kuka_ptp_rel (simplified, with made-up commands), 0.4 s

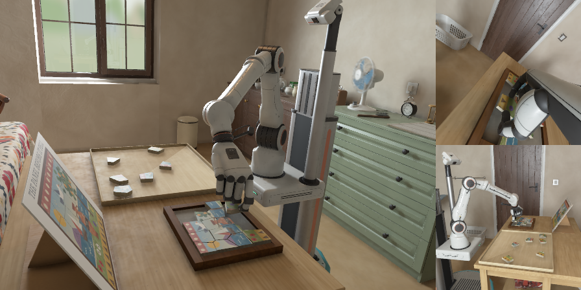R joints -35 13 105 30 51 -92, 459 425 47, 0 2 -100, 7 100 2, 24, tips 24 36 155, 24 98 157, 9 64 89, -14 60 80, -31 59 72. Torso joints 324. Base. Camera 939 1238 529, -43 -86 -30, -90 43 7

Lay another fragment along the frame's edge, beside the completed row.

PTP_REL {A1 -0.15, A2 0.34, A3 -0.41, A4 -0.26, A5 0.29, A6 0.14}
GRIP(9.2)
